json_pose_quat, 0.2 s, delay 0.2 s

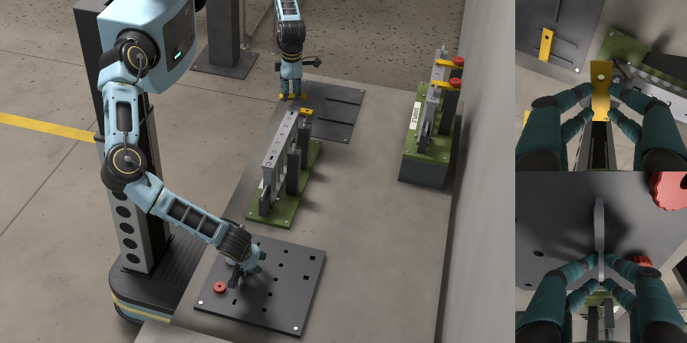R 436 -375 24, 0 47 -88, -100 0 0, 4, tips 18 -10 131, 19 10 131, -19 10 131, -19 -11 131. L 389 176 182, 0 0 -100, 38 -92 0, 17, tips 19 16 129, 19 -17 130, -19 -17 130, -19 16 129. Base. Camera 779 -1359 1319, -23 70 -68, 95 31 0
{"right": {"position": [0.436, -0.375, 0.024], "rotation": [0.168, -0.686, 0.687, 0.171], "gripper": 0.004, "thumb": [0.018, -0.010, 0.131], "index": [0.019, 0.010, 0.131], "middle": [-0.019, 0.010, 0.131], "ring": [-0.019, -0.011, 0.131]}, "left": {"position": [0.389, 0.176, 0.182], "rotation": [0.000, 0.981, 0.195, 0.003], "gripper": 0.017, "thumb": [0.019, 0.016, 0.129], "index": [0.019, -0.017, 0.130], "middle": [-0.019, -0.017, 0.130], "ring": [-0.019, 0.016, 0.129]}, "base": [0.000, 0.000, 0.000]}

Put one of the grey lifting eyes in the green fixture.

{"right": {"position": [0.436, -0.375, 0.023], "gripper": 0.003, "thumb": [0.019, -0.010, 0.131], "index": [0.019, 0.009, 0.131], "middle": [-0.019, 0.005, 0.131], "ring": [-0.019, -0.005, 0.131]}, "left": {"position": [0.411, 0.049, 0.217], "rotation": [-0.004, 0.998, 0.058, 0.000], "gripper": 0.002, "thumb": [0.019, -0.009, 0.115], "index": [0.019, 0.024, 0.101], "middle": [-0.019, 0.023, 0.102], "ring": [-0.019, -0.022, 0.103]}}
